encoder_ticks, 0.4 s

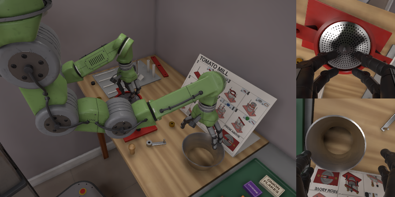R joints 30 3 50 56 132 134 11, 499 -426 142, 5 1 -100, 0 100 1, 126, tips 19 -73 146, 18 74 146, -18 74 146, -18 -74 146. L joints -32 4 40 71 120 145 64, 473 -43 151, 6 0 -100, 0 100 0, 30, tips 18 24 146, 18 -22 147, -18 -21 146, -18 21 146. Torso joints 839. Base. Camera -39 -653 794, 55 52 -65, 69 -73 0
2385,2079,2613,2683,3550,3576,2171,126,19,-73,146,18,74,146,-18,74,146,-18,-74,146,1679,2088,2502,2855,3417,3699,2772,30,18,24,146,18,-22,147,-18,-21,146,-18,21,146,839,0,0,2048

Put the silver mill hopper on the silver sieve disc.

2406,2136,2543,2639,3568,3513,2186,126,19,-99,129,18,102,129,-18,102,130,-18,-101,129,1737,1975,2774,2787,3254,3880,2553,36,18,26,146,18,-26,146,-18,-26,147,-18,25,146,839,0,0,2048
